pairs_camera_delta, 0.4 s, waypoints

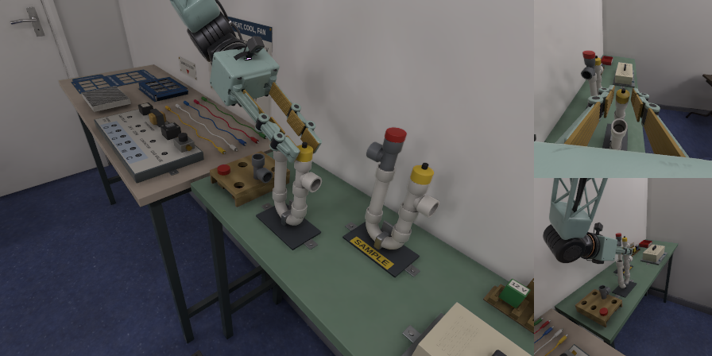R 62 -66 599, 55 76 -34, -79 35 -50, 43. Camera 517, 1 -82 -58

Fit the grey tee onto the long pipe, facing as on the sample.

position x=-41 y=-45 z=+40 rotation rx=+17.4 ry=+0.7 rz=+7.1 grip=+12
